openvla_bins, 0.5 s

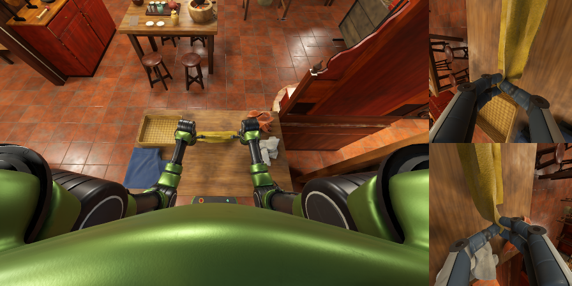R 179 -50 948, 0 -16 99, -4 -99 -16, 0, tips 0 -9 142, 12 6 145, -12 3 146. L -139 -46 947, 0 -16 99, 1 99 16, 0, tips 0 8 144, 12 -5 147, -12 -3 146. Base. Head 0 66. Camera 1813, 0 -41 -91

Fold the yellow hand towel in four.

128 171 137 112 128 128 0 128 128 128 128 128 128 128 128 128 128 170 137 112 128 128 0 128 128 128 128 128 128 128 128 128 128 128 128 128 128
